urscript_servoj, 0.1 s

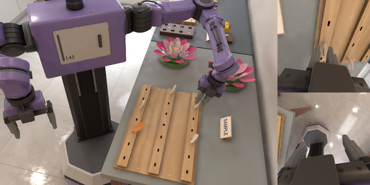R joints 152 48 41 119 -28 -92 77, 421 -212 234, 0 0 -100, 0 -100 0, 94. L joints 94 96 76 114 -48 -102 14, 359 415 61, -14 -22 -96, -54 -80 27, 20. Torso joints 699. Base. Camera 958 -93 840, -66 25 -70, 35 94 1
servoj([2.6444, 0.8367, 0.7161, 2.0749, -0.4950, -1.6050, 1.3461]) # right
rq_move(0) # right
servoj([1.6323, 1.6804, 1.3214, 1.9934, -0.8397, -1.7775, 0.2418]) # left
rq_move(202) # left
set_torso([0.699])
set_base([0.000, 0.000, 0.0000])

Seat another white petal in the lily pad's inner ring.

servoj([2.6431, 0.8349, 0.7167, 2.0736, -0.4946, -1.6045, 1.3459]) # right
servoj([1.6321, 1.6790, 1.3207, 1.9910, -0.8391, -1.7771, 0.2404]) # left
rq_move(255) # left
set_base([0.000, 0.000, -0.0001])
